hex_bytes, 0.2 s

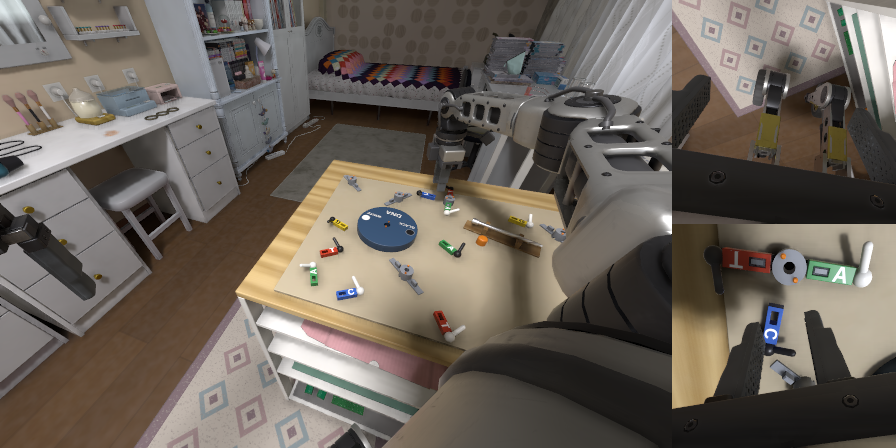R 289 373 598, 7 100 0, -5 0 -100, 33. L -308 214 114, 0 100 0, 82 0 57, 110. Base. Head -34 41. Camera 442, 0 66 75, 100 0 0

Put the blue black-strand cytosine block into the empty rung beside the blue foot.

7B27887EE7D4785AFDB2A800800800800800800000800800800800800
